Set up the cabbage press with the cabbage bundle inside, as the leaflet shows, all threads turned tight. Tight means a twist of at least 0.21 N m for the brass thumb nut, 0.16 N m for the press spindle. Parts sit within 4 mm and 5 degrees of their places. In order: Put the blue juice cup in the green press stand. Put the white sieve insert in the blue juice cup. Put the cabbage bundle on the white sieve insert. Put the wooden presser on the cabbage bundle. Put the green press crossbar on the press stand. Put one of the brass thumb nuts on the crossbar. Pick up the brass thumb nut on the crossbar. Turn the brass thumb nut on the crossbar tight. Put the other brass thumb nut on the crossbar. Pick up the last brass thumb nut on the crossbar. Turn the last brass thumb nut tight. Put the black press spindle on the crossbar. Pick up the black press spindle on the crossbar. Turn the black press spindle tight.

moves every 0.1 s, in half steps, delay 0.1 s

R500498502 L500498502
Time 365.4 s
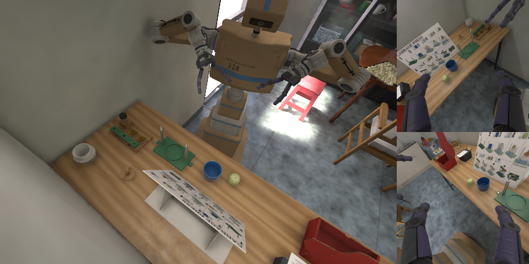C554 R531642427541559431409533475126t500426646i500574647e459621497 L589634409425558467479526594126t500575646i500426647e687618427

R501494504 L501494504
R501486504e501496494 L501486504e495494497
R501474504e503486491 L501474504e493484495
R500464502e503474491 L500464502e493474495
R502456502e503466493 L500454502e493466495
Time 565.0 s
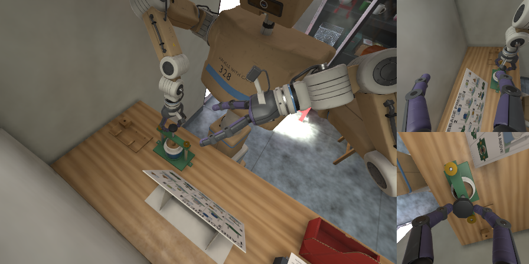C554 R486664378500600500415500448037t500473646i500527646e468556415 L516583321419558506525526593126t500575646i500426647e606571292

R501498504500590500500t500526490i500465485
R501498504500614500500
R500498502500620500500t500524491i500468487
R500498502498620500500t500522492i500470488
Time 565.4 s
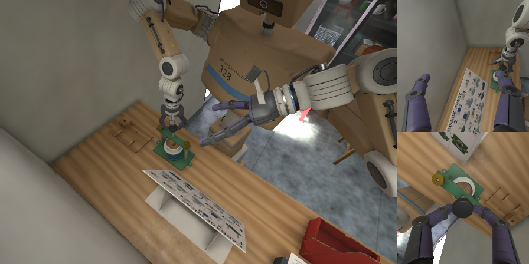C554 R486664378500600500400500508034t500474646i500525646e466558415 L516583321419558506525526593126t500575646i500426647e606571292

R500498502498618500500i500471488
R500498502500620500500t500521493i500472489e488516502
R498498502500622500500t500520493i500473490
R498498502500620500500
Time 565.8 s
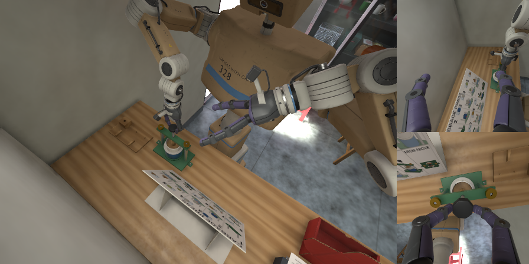C554 R486664377500600500440500580035t500474646i500525646e463562416 L516583321419558506525526593126t500575646i500426647e606571292

R499498504500622500500
R499498504500618500500
R499498504500618500500i500474490e492514501
R499498504500620500500
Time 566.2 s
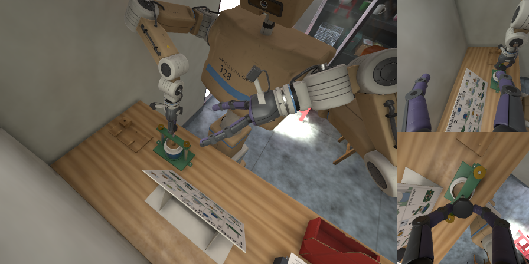C554 R486664377500600500522500598035t500474646i500525646e460567417 L516583321419558506525526593126t500575646i500426647e606571292

R499498504500620502500t500519493
R499498504500618502500
R499498504500620500500
R499498504500620500500e494516501
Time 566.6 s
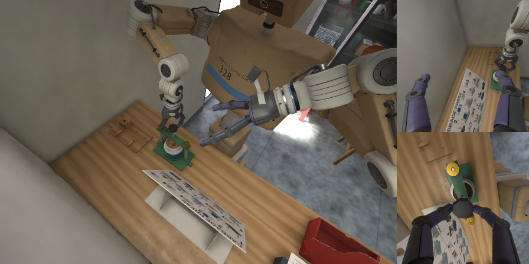C554 R486665377500600500587500548035t500474646i500525646e458570417 L516583321419558506525526593126t500575646i500426647e606571292

R499498504500622500500e498504500
R501498504500618500500e504496497
R501498504500620500500t500520493i500472489
R501498504500620500500e502500498
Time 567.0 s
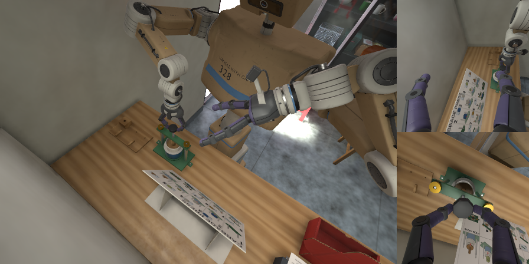C554 R486665377500600500594500465035t500474645i500526646e458572417 L516583321419558506525526593126t500575646i500426647e606571292

R501498504500620500500e504496497
R501498504500620500500
R501498504500620500500e500500500
R501498504500618500500
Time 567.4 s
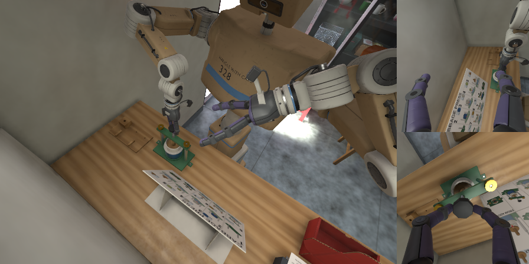C554 R486665377500600500535500406035t500474646i500526646e458572417 L516583321419558506525526593126t500575646i500426647e606571292

R501498504500612500500e498504500
R501498504500572500500
R501498504500528500500
hold
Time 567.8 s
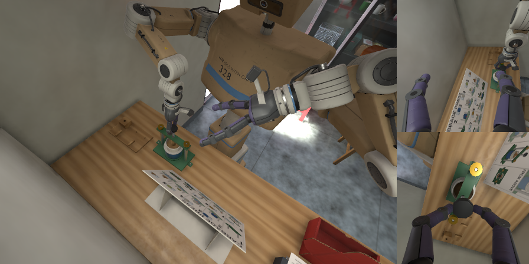C554 R486665377500600500473500404035t500474646i500526646e457573417 L516583321419558506525526593126t500575646i500426647e606571292

hold
Rt500515495i500478493
Rt500505499i500492499
Rt500499500i500501500
Rt500497500i500503500
Rt500495500i500505500
Rt500494500i500506500
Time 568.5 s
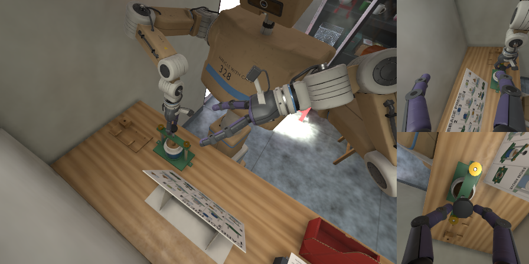C554 R486665377500600500472500404040t500472646i500528646e457573417 L516583321419558506525526593126t500575646i500426647e606571292

hold
Rt500498500i500503500
R500498502500492500500i500501500
R500498502500454500500
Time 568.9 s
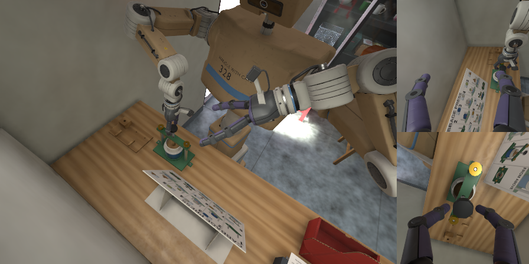C554 R486665377500600500473500404050t500467646i500533646e457573417 L516583321419558506525526593126t500575646i500426647e606571292

R501496504500410500500
R501496504500388500500
R499498504500382500500e508480499
R500498502500384500500
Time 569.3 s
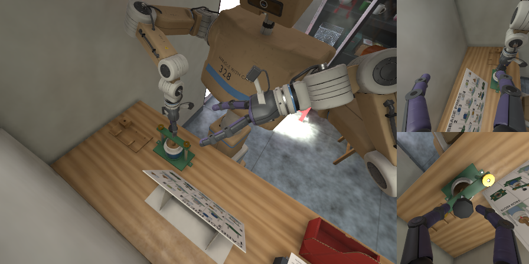C554 R486665377500600500534500406050t500467646i500533646e458571417 L516583321419558506525526593126t500575646i500426647e606571292

R500496502498380500500
R501496504500382500500e508482499
R499498504500382500500
R501498504500384500500
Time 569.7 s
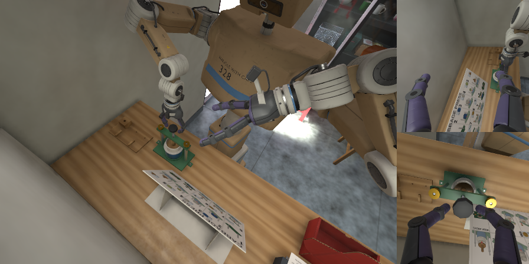C554 R486665377500600500593500464050t500467646i500533646e460567416 L516583321419558506525526593126t500575646i500426647e606571292

R500498502500382500500e513480496
R501498504500384500500
R501496504500382500500
R501496504500382500500
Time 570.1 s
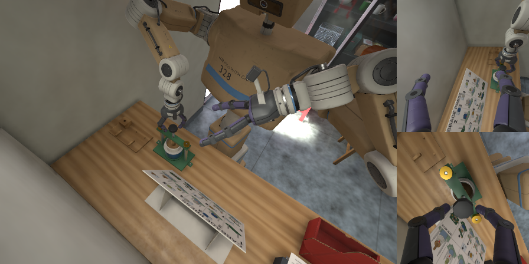C554 R486665377500600500589500545050t500467646i500533646e463563416 L516583321419558506525526593126t500575646i500426647e606571292

R500496502498382500500e515480495
R500498502500382500500
R500498502500380500500
R501498504500380500500
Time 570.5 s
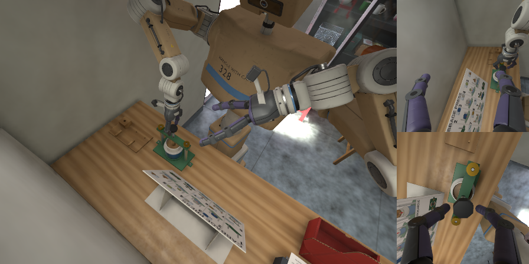C554 R486665377500600500525500597050t500467646i500533646e465559415 L516583321419558506525526593126t500575646i500426647e606571292

R501496504498382500500e500498502
R499496504500382500500
R499498504500384500500e496504501
R500498502500382500500
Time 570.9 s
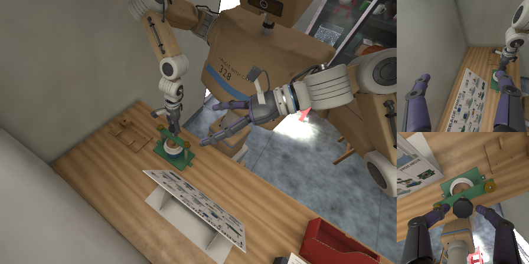C554 R486665377500600500445499583050t500467646i500533646e467558415 L516583321419558506525526593126t500575646i500426647e606571292

R500498502500380500500e496506501
R500498502500380500500
R501498504500380498500e496504501
R501496504500380500500e498502500
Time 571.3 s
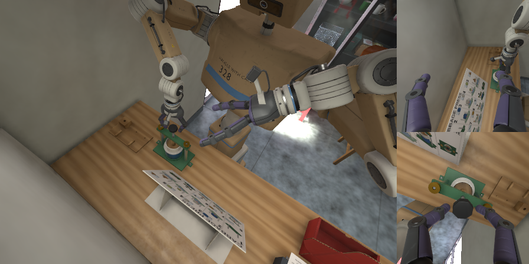C554 R486665377500600500401500513050t500467646i500533646e467558415 L516583321419558506525526593126t500575646i500426647e606571292

R499498504500392500500
R501498504500428500500
hold
hold
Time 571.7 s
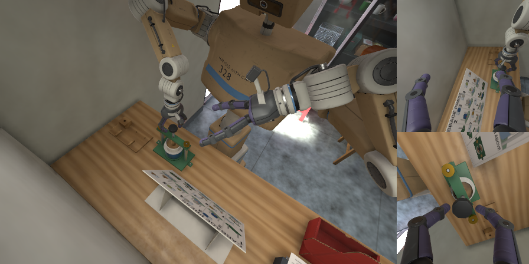C554 R486665377500600500412500452050t500467646i500533646e467557415 L516583321419558506525526593126t500575646i500426647e606571292

R498498502
R498498502500500500500
hold
hold
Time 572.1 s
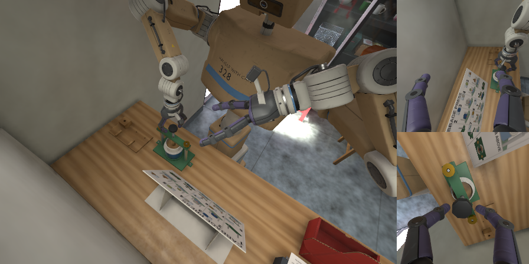C554 R486665377500600500412500452050t500467646i500533646e467557415 L516583321419558506525526593126t500575646i500426647e606571292

R501498504498504500500t500505500i500495500
R501498506498506500500
Rt500505500
R501498504500502500500t500505500i500495500
Rt500501500i500495500
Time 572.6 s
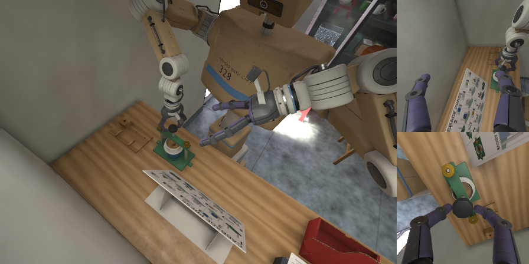C554 R486665377500600500411500454041t500471646i500529646e467557415 L516583321419558506525526593126t500575646i500426647e606571292

Ri500499500
Rt500510497i500487496
R500498502500508500500t500520493i500473490
R501498504500546500500t500527489i500464483
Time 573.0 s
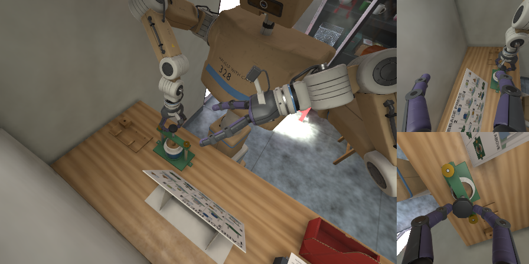C554 R486665377500600500411500455036t500473646i500526646e467557415 L516583321419558506525526593126t500575646i500426647e606571292

R501498504500588500500t500525490i500466484
R500498502500612500500t500525491i500466485
R500496502500620500500t500524491e486516502
R500496502498620500500i500467486
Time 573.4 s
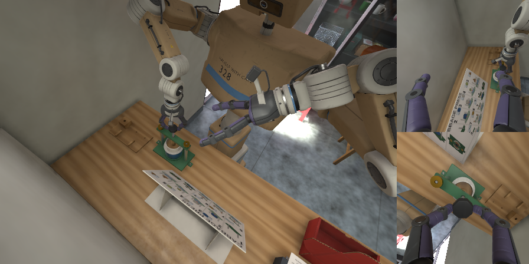C554 R486665377500600500401500515034t500474645i500525646e465560415 L516583321419558506525526593126t500575646i500426647e606571292

R500498502498620500500
R500498502500616500500t500523492i500468487
R500498502500618500500
R501498504500618500500t500522492i500468487e494516499
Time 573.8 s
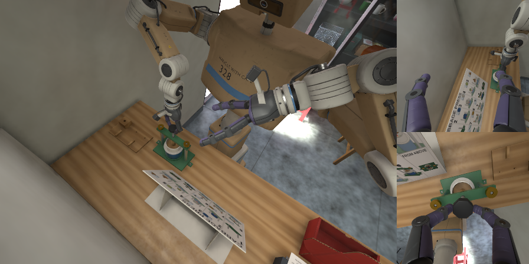C554 R486665377500600500445500584034t500474645i500525646e462564416 L516583321419558506525526593126t500575646i500426647e606571292

R501498504500620500500
R501498504500620500500t500521493i500470488
R501498504500618500500t500520493
R501498504500618500500
